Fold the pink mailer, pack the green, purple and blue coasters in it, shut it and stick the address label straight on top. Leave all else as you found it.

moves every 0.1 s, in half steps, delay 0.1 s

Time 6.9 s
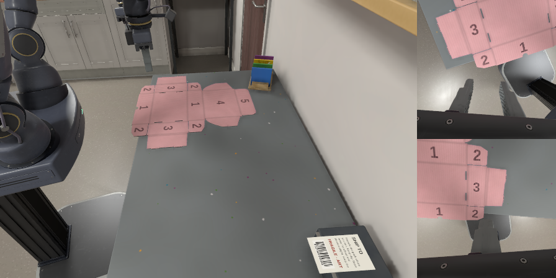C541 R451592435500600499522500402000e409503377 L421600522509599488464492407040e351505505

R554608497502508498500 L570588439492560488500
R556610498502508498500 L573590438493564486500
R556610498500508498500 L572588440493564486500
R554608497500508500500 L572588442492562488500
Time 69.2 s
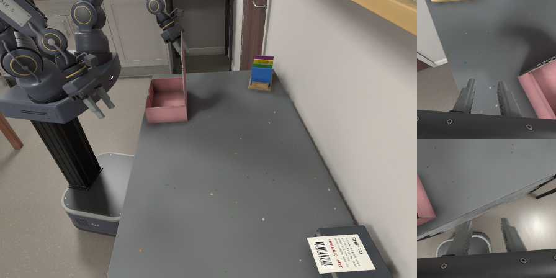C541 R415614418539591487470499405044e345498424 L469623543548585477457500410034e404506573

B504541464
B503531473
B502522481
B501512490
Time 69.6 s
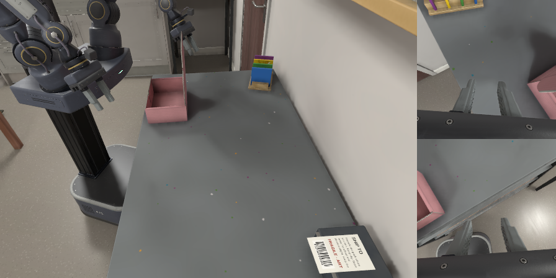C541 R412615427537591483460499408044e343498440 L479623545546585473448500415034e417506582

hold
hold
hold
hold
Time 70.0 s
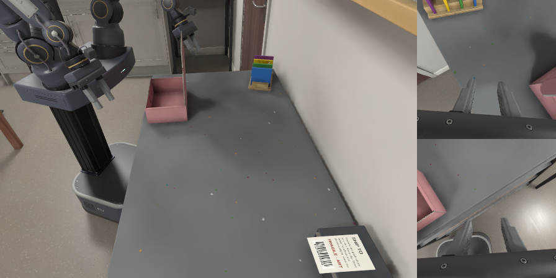C541 R411615429537591483459500409044e343498443 L480623546545585472447500415034e419506584

hold
R490496498502498502500 L513498499500498500500
R483494494501494504500 L532496493500494502500
R478494489503492505500 L561494481501490504500
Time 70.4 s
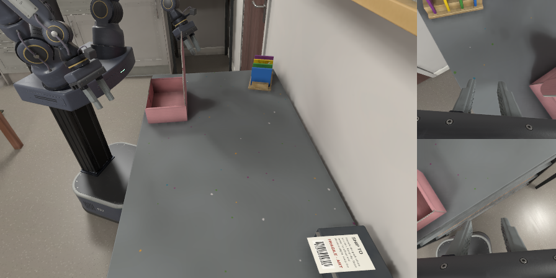C541 R411614428536592483459499409044e342499443 L481623546545585472447500415034e420506584

R474494486503490507500 L586494471503486505500
R476494489503490507500 L602494463503484505500
R481494494503492505500 L609492460503482507500
R488496497 L611492460503482507500
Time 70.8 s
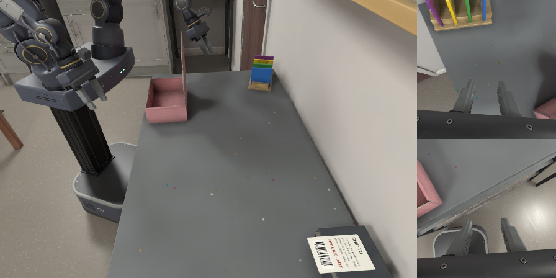C541 R407613426534593487465500406044e334501440 L495622541545586477454500411034e428509572

L613492459503482505500
L614492455503482505500
L613490453503484505500
L611490452501484504500
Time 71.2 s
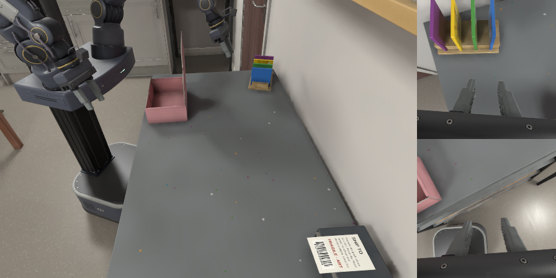C541 R405613426533594489467500406044e332501439 L519621532543589484466500406034e440518556

L599492458501484504500
L577494467502488502500
L549494480502492500500
L523494491
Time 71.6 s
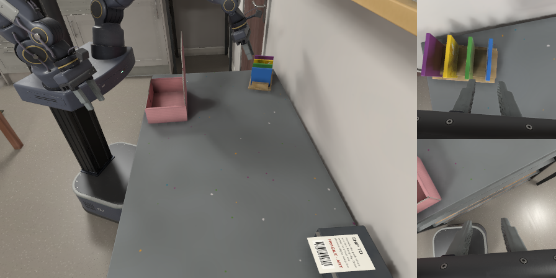C541 R405613425533594489467500406044e332501439 L543620522539591491477500403034e450533544

L507494497
hold
hold
hold
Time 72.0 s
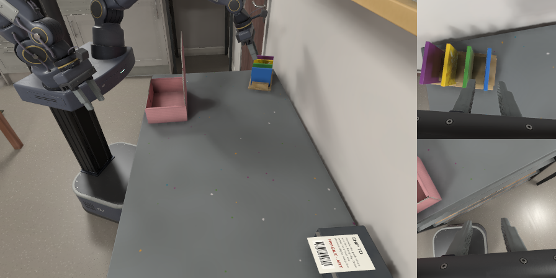C541 R405613425533594489467500406044e332501439 L546619521540591492479500402034e452536543

hold
R498498502
R495496503
L500498502
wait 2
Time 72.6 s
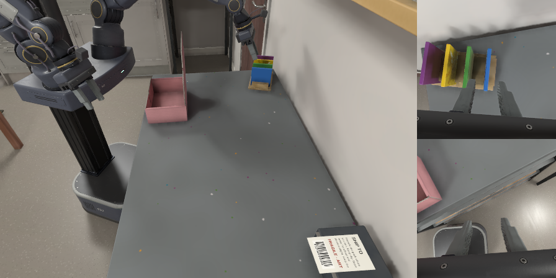C541 R405613426533594489467500406044e331502439 L546619521540591492479500402034e452536543

hold
L502510500
L509526498500502500490
L517546496
L524558495498502500500
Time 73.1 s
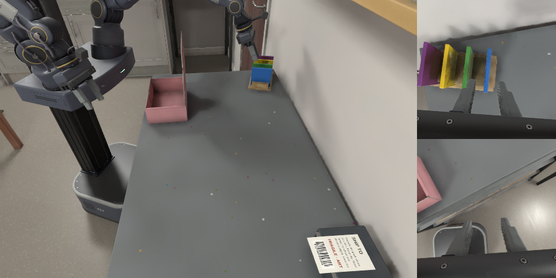C541 R405613426533594489467500406044e331502439 L547622520540591492478501402034e453539543

L524558495
L521550498
L515536497
L508520500
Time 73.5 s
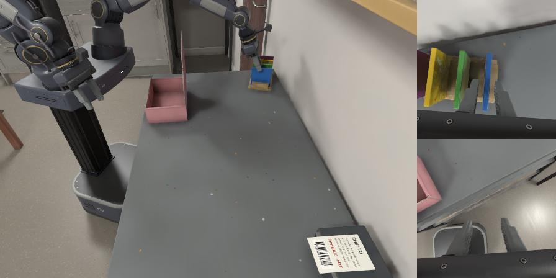C541 R405613426533594489467500406044e331502439 L552634519540591491478500403024e458550542

L502508500
hold
hold
L498496502500500500476
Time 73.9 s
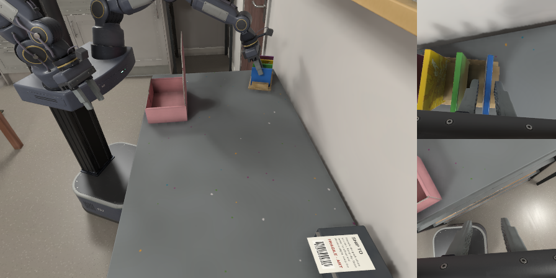C541 R405613426533594489467500406044e331502439 L553637519540591491478500403024e459554542

hold
hold
hold
hold
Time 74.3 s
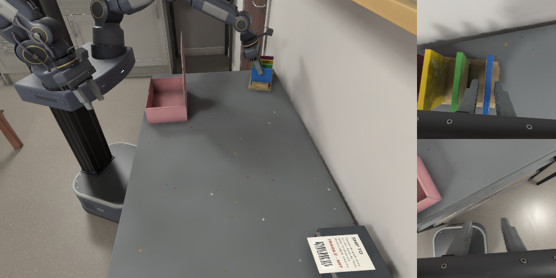C541 R405613426533594489467500406044e331502439 L553637519540591491478500403017e459553542

hold
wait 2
L500490502
L498480502
L496458501501500496500
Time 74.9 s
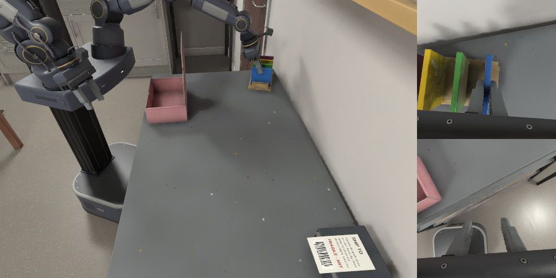C541 R405613426533594489467500406044e331502439 L553637519540591490477500403008e459553542

L491438504500500492500
L480412506496500481500
L465398511491500474500
L440406520492500478500
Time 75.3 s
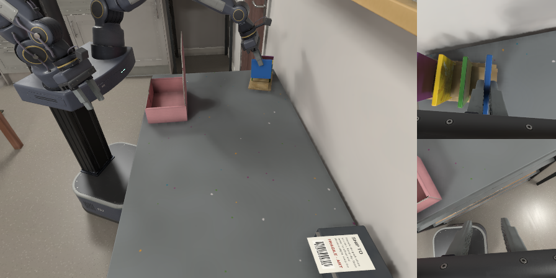C541 R405613426533594489467500406044e331502438 L552625520546588490477500403008e455542543

L419432534494498489500
L398466546495496503500
L382492554499494516500
L374506561499494524500
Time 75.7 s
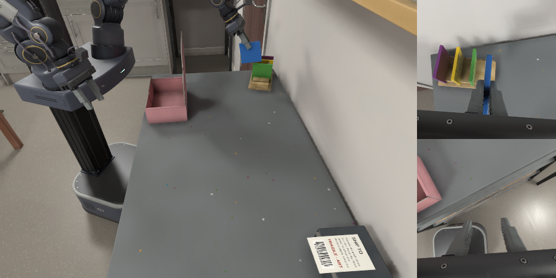C541 R405613426533594489467500406044e331502439 L536610526555583486479498402008e440519550

L370506560498496526500
L368508564500496527500
L370508560500496527500
L368508560500494527500
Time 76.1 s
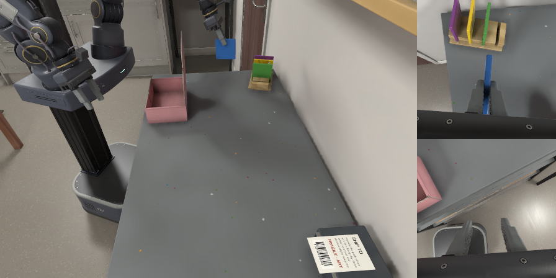C541 R405613426533594489467500406044e331502439 L513610536543589487482494402008e427508560

L370506562501494525500
L368506562500494527500
L370506560498496526500
L371506556498496526500
